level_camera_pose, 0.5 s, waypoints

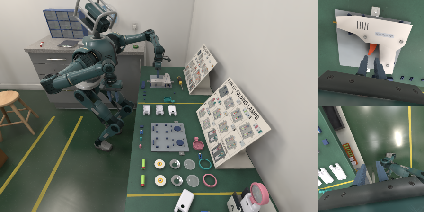R -245 575 803, 1 100 1, -100 1 5, 29. L 17 630 1242, 0 100 0, -5 0 -100, 19. Base. Camera 695, 2 61 79, 100 -4 0
R439644451501600501400501505029 L504657560500600500495500400019 B500500500

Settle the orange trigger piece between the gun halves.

L504664562500600501487501401019
